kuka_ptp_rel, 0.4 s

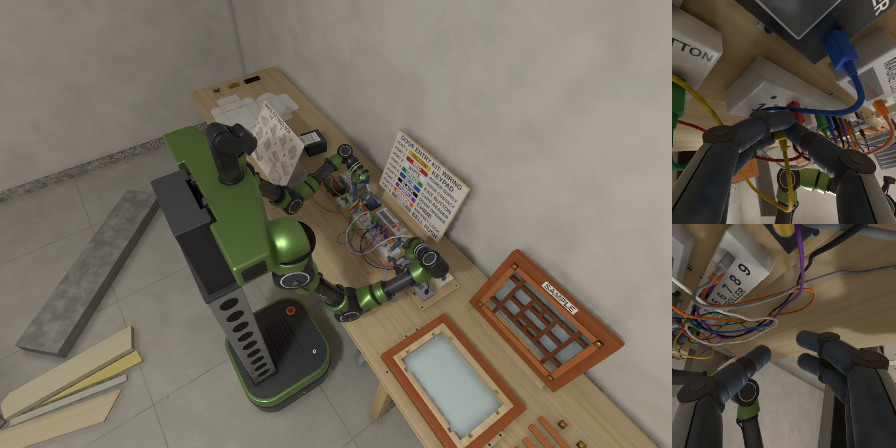R joints 20 20 106 75 -109 158, 505 -201 163, -26 57 -78, -62 -72 -32, 23, tips 0 -20 146, 12 19 147, -12 19 146. L joints 11 28 79 70 -96 147, 594 140 86, -32 -62 -72, 66 -69 30, 0, tips 0 8 144, 12 0 143, -12 -14 148. Torso joints 558. Base. Camera -105 -755 1360, 33 52 -79, 85 -53 0

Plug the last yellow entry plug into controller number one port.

R: PTP_REL {A1 0.01, A2 -0.02, A3 0.06, A4 0.02, A5 -0.01, A6 0.03}
R: GRIP(22.9)
L: PTP_REL {A1 -0.02, A2 -0.11, A3 -1.43, A4 0.00, A5 0.47, A6 -1.01}
